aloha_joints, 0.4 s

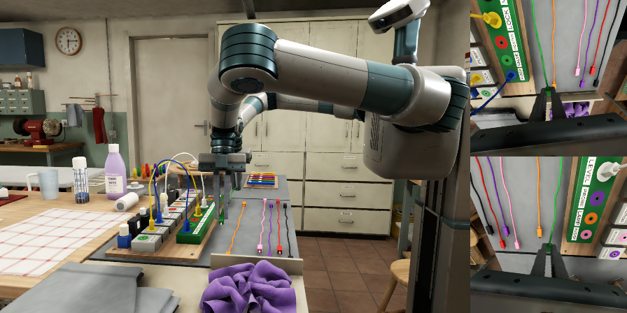R joints 98 30 -113 105 -92 88 -10, 572 -215 77, -3 -31 -95, 100 -10 0, 12. L joints 103 27 -116 108 -87 86 -6, 556 190 103, -3 30 -95, -99 -11 0, 12. Torso joints 731. Base. Camera 405 964 387, 14 -98 -16, -99 -15 0
[1.804, 0.478, -2.018, 1.887, -1.510, 1.495, -0.104, 0.09, 1.712, 0.527, -1.968, 1.841, -1.601, 1.538, -0.177, 0.09, 0.731, 0.000, 0.000, 0.000]

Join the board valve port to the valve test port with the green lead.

[1.814, 0.723, -1.905, 1.864, -1.448, 1.346, -0.206, 0.00, 1.677, 0.614, -1.831, 1.868, -1.549, 1.359, -0.079, 0.00, 0.731, 0.000, 0.000, 0.000]
